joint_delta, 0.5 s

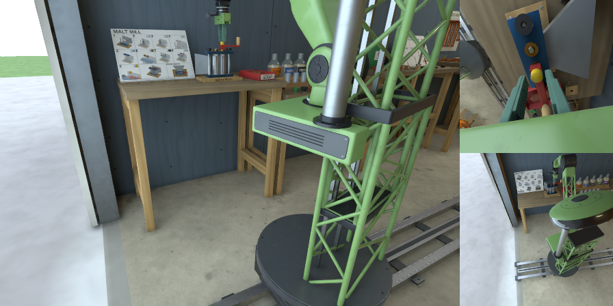R joints 14 35 91 0 54 -91, 872 -205 1005, 1 0 -100, 97 -23 1, 33. Torso joints 560. Base. Camera -367 773 1018, 70 -59 -40, -64 -77 1

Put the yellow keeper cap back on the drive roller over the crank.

R500427531500543500500 B500500500
